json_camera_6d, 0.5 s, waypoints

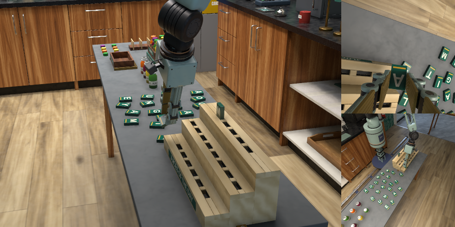R -5 -2 1303, -9 68 72, -29 -71 64, 35. Camera 642, -2 -92 -39
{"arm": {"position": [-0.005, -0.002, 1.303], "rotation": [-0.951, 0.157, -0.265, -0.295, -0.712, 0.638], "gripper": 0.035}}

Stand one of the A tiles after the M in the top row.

{"arm": {"position": [0.063, -0.019, 1.236], "rotation": [-0.820, 0.559, 0.122, -0.371, -0.682, 0.630], "gripper": 0.000}}
